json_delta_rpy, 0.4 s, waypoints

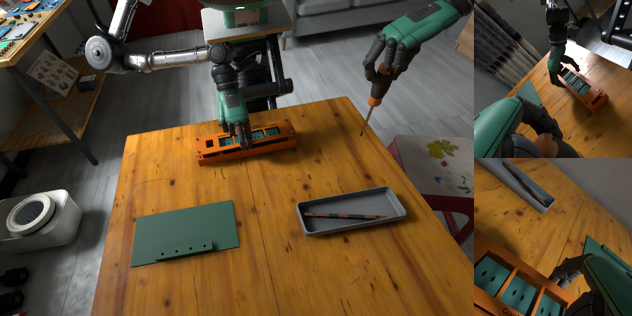R 356 -78 738, -1 2 -100, 100 4 -1, 67, tips 15 6 124, 24 88 125, 6 88 125, -10 43 56, -22 42 51. L 440 225 928, 4 -4 -100, 12 99 -3, 24, tips 14 -27 124, 23 -65 125, 6 -67 126, -10 -43 56, -21 -38 54. Base. Camera 856 -111 1237, -64 1 -77, 13 99 -10

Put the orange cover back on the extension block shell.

{"right": {"position": {"x": -0.3, "y": -1.0, "z": -2.3}, "rotation": {"roll": 0.0, "pitch": 0.1, "yaw": 0.1}, "grip": 0.55, "thumb": {"thumb_x": 0.9, "thumb_y": 18.9, "thumb_z": -1.0}, "index": {"index_x": -0.4, "index_y": -9.6, "index_z": -0.1}, "middle": {"middle_x": -0.2, "middle_y": -9.6, "middle_z": -1.0}, "ring": {"ring_x": -0.1, "ring_y": -0.6, "ring_z": 0.5}, "little": {"little_x": 0.6, "little_y": -0.9, "little_z": 0.7}}, "left": {"position": {"x": -0.4, "y": 0.0, "z": 1.0}, "rotation": {"roll": 0.1, "pitch": 0.1, "yaw": 0.2}, "grip": 0.11, "thumb": {"thumb_x": 2.9, "thumb_y": -27.2, "thumb_z": -9.2}, "index": {"index_x": -1.7, "index_y": 11.6, "index_z": -4.0}, "middle": {"middle_x": -0.5, "middle_y": 15.2, "middle_z": -6.0}, "ring": {"ring_x": 0.7, "ring_y": 0.7, "ring_z": 0.4}, "little": {"little_x": 0.8, "little_y": -0.1, "little_z": 0.1}}, "base": {"forward": 0.2, "left": 0.4, "turn_left": 0.0}}
